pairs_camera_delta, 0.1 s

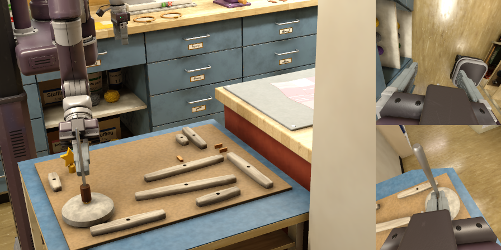R -251 106 1318, 16 88 -44, -98 11 -14, 7. L -293 -378 2433, 5 92 40, 40 35 -85, 94. Base. Camera 737, -5 -92 -40

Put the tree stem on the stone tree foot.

R: position x=+0 y=+0 z=+0 grip=+21 | base forward=+0 left=+0 turn_left=+0.0
